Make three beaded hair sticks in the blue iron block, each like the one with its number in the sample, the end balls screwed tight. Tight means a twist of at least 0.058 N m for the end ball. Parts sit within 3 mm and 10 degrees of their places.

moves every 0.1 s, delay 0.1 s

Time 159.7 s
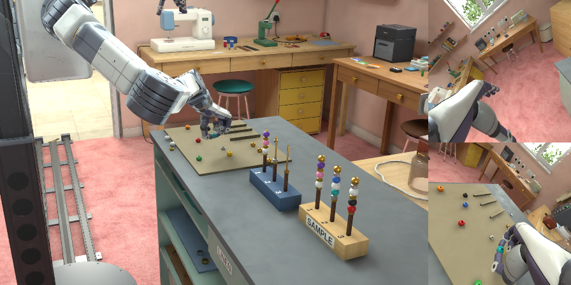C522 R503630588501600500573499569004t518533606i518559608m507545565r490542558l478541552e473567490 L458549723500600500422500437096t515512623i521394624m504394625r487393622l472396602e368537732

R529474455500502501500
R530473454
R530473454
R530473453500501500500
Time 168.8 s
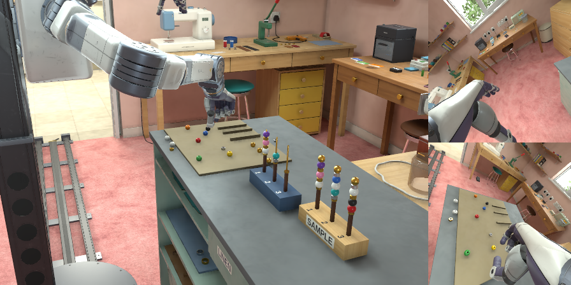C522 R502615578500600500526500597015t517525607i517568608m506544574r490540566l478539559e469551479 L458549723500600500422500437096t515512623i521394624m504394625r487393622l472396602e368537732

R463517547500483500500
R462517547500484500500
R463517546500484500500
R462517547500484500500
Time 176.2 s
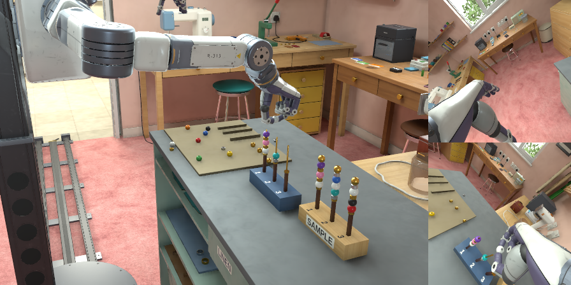C522 R543597528500600500577500564004t518532607i518560607m506545564r490542558l478541552e456539469 L458549723500600500422500437096t515512623i521394624m504394625r487393622l472396602e368537732

R500513499
hold
hold
hold
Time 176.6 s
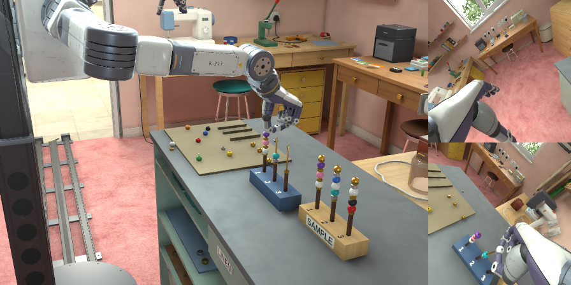C522 R544602527500600500577500563004t518532607i518560607m506545564r490542558l478541552e457540469 L458549723500600500422500437096t515512623i521394624m504394625r487393622l472396602e368537732

hold
hold
R500500500
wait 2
R500501500
R500503501
R500505501
R501506501
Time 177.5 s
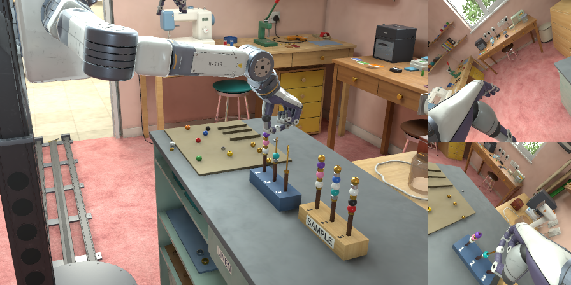C522 R544602527500600500577500563004t518532607i518560607m506545564r490542558l478541552e457540469 L458549723500600500422500437096t515512623i521394624m504394625r487393622l472396602e368537732

R501506500
R500506500
R500506500
R500505500
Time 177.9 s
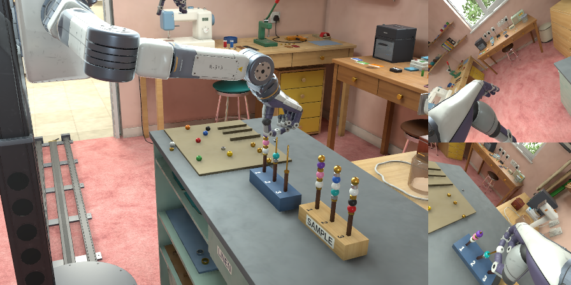C522 R544604527500600500578500563004t518532607i518560607m506545564r490542558l478541552e457540469 L458549723500600500422500437096t515512623i521394624m504394625r487393622l472396602e368537732

R500504500
R500503500
R500503500
R500504500
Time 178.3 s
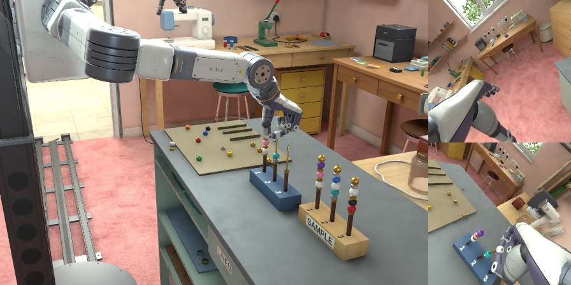C522 R544606527500600500577500563004t518532607i518560607m506545564r490542558l478541552e458541469 L458549723500600500422500437096t515512623i521394624m504394625r487393622l472396602e368537732

R500505500
R500506501
R500507501
R499507501
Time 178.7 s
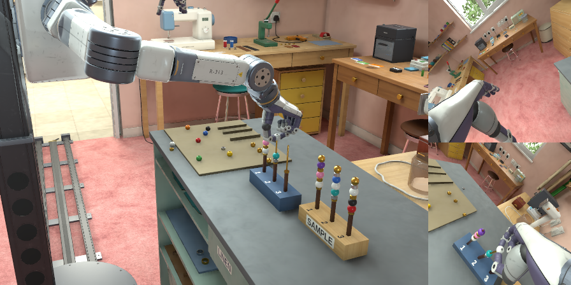C522 R544608527500600500577500563004t518532607i518560607m506545564r490542558l478541552e458541470 L458549723500600500422500437096t515512623i521394624m504394625r487393622l472396602e368537732

R499506500
R500506500
R500506500
R500506500
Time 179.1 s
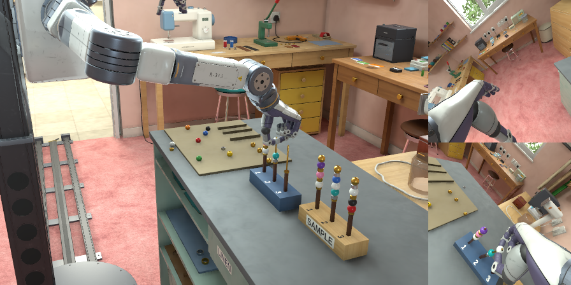C522 R544610527500600500577500563004t518532607i518560607m506545564r490542558l478541552e458542470 L458549723500600500422500437096t515512623i521394624m504394625r487393622l472396602e368537732

R500506500
R500507500
R500507500
R500506500t499502498i501496498r499501499
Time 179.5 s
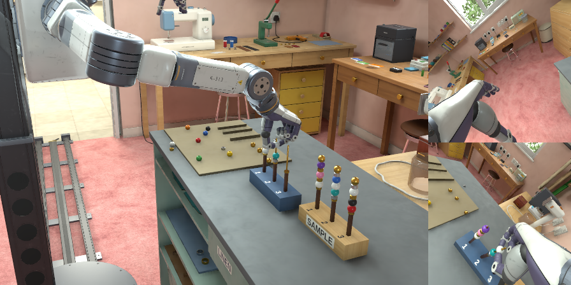C522 R544612528500600500577500563004t518532607i518560607m506545564r490542558l478541552e459543470 L458549723500600500422500437096t515512623i521394624m504394625r487393622l472396602e368537732

R500506500
R500506501
R500506501
R500506501
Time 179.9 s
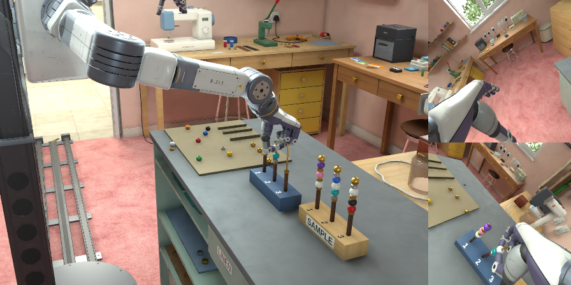C522 R544615528500600500577500563004t517533606i519560607m506545564r490542557l478541552e459543470 L458549723500600500422500437096t515512623i521394624m504394625r487393622l472396602e368537732

R500505500t500501499i500498499
Rt501500500i500499500
Rt500498500i500502500
Rt500495500i500504500
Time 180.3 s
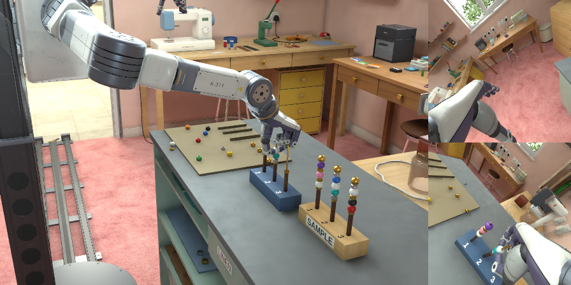C522 R544617528500600500577500563005t517532606i518560608m506545564r490542557l478541552e459544471 L458549723500600500422500437096t515512623i521394624m504394625r487393622l472396602e368537732

Rt499493500i499508500m500499503r500500502l500500502
Rm500499506l500500503
Rt500498500i499504500m500499507r500498506l500499503
Rm500500506l500500503
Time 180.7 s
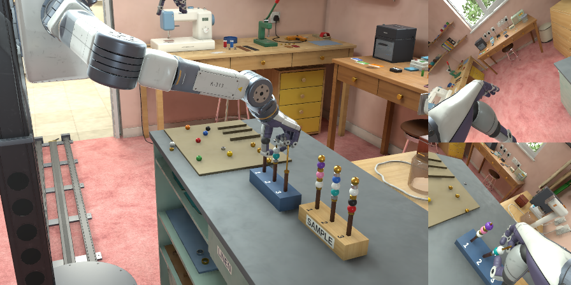C522 R544617528500600500577500563014t517526606i518567608m506544567r490542559l478541554e459544471 L458549723500600500422500437096t515512623i521394624m504394625r487393622l472396602e368537732

Rm500500504r500500503
Rr500500502l501500502
Rr500500502
Rm500500501
Rr500500502l500500501
R500499500
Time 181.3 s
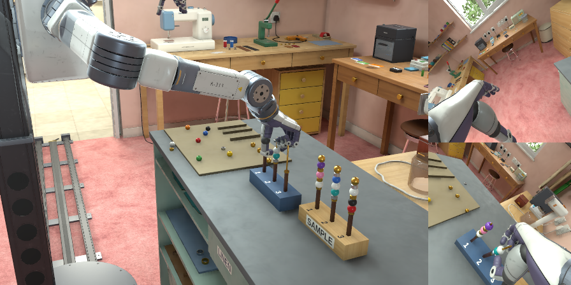C522 R544617528500600500577500563015t517526606i517568608m506543573r490541565l478540558e459544471 L458549723500600500422500437096t515512623i521394624m504394625r487393622l472396602e368537732

R500493500l500499501
R500484500
R500469500
R499458502l501500501
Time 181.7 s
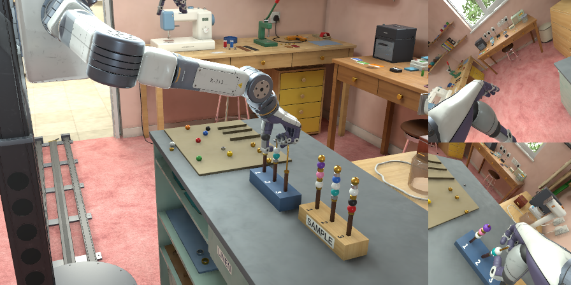C522 R544613528500600500577500563015t517526606i517568608m506543574r490541566l478539559e459543470 L458549723500600500422500437096t515512623i521394624m504394625r487393622l472396602e368537732

R494458512
R488470526
R482490540500501500500
R479506550e511505506
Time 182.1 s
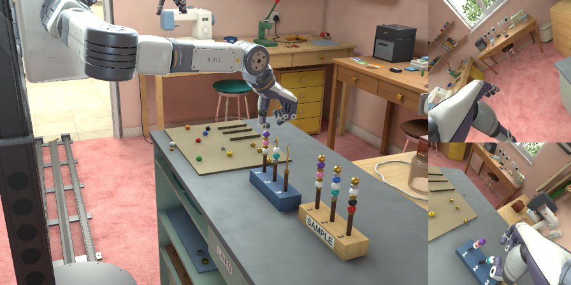C522 R541599534500600499578500563015t517526606i517568608m506543574r490541566l479539560e457540469 L458549723500600500422500437096t515512623i521394624m504394625r487393622l472396602e368537732

R476517556
R475518558
R474519557
R474519557
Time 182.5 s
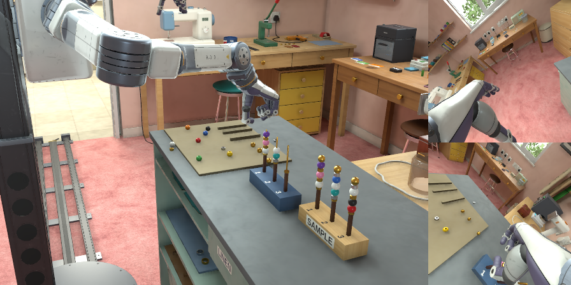C522 R531605554501600499578500562015t517526606i517568608m506543574r490541566l479539560e462543473 L458549723500600500422500437096t515512623i521394624m504394625r487393622l472396602e368537732

R475519557501501500500
R475519557e527525528
R475518557
R475517557
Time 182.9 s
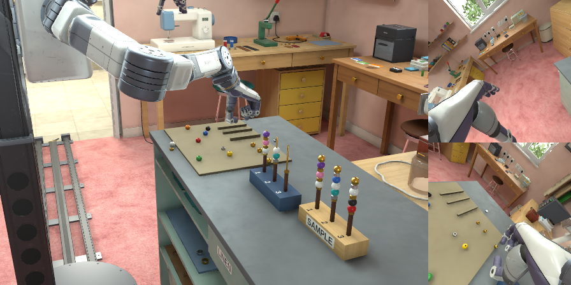C522 R521612575500600500579500562015t517526606i517568608m506543574r490541566l479539560e471553481 L458549723500600500422500437096t515512623i521394624m504394625r487393622l472396602e368537732

R475518557
R475519557500501500500
R475519556e521530548
R475518557
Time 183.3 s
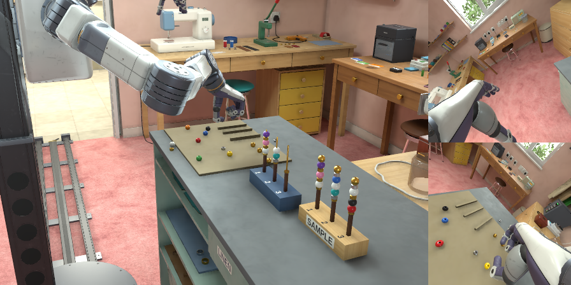C522 R511619596500600500579500561015t517526606i517568608m506543574r490541566l479539560e480564496 L458549723500600500422500437096t515512623i521394624m504394625r487393622l472396602e368537732

R476517557
R475518557500500500500
R476520554
R477522550500501500500e502524552
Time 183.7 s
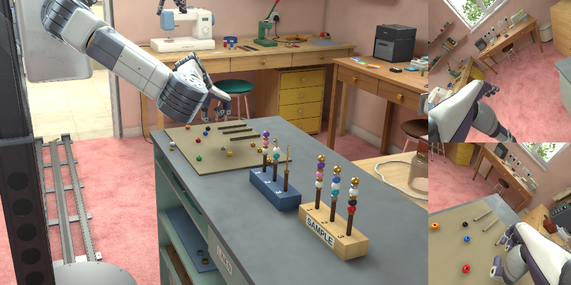C522 R502626617500600500579500561015t517526606i517568608m506543574r490541566l479539560e485575516 L458549723500600500422500437096t515512623i521394624m504394625r487393622l472396602e368537732

R482524539
R488526527
R495524513
R497521505
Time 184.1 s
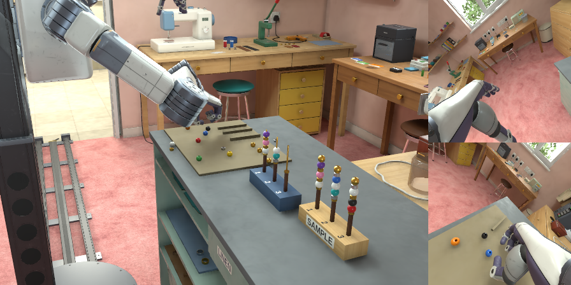C522 R495635631500600500580500560015t517526606i517568608m506543574r490541566l479539560e485584532 L458549723500600500422500437096t515512623i521394624m504394625r487393622l472396602e368537732

R499512501
hold
hold
hold
hold
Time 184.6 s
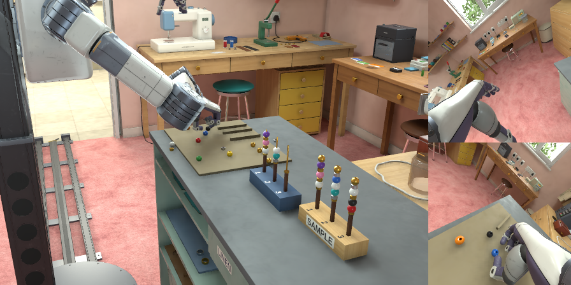C522 R495639632500600500580500560015t517526606i517568608m506543574r490541566l479539560e483586533 L458549723500600500422500437096t515512623i521394624m504394625r487393622l472396602e368537732

hold
R500504499
R500507499
R499511499
R500511500
